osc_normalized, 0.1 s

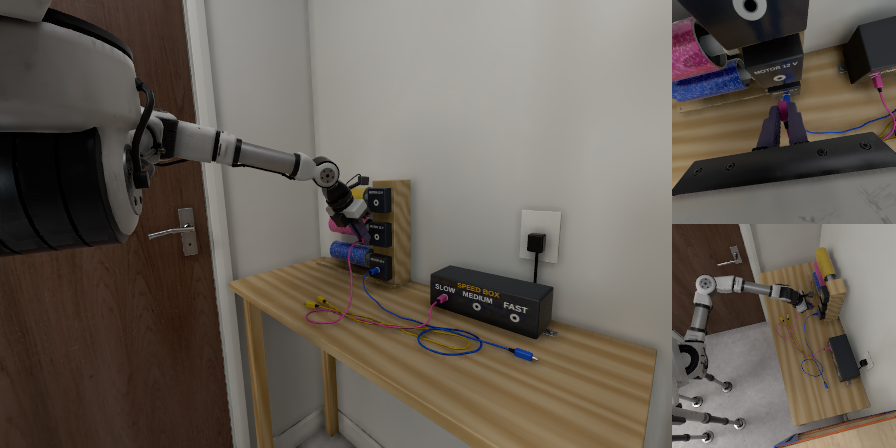R 878 128 170, 57 -12 -81, -18 -98 2, 12. Base. Camera 190 -327 345, 77 62 -16, 62 -78 -4

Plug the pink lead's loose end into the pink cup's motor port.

[0.033, -0.010, -0.002, 0.000, 0.000, 0.000, 1.00, 0.000, 0.000, 0.000]
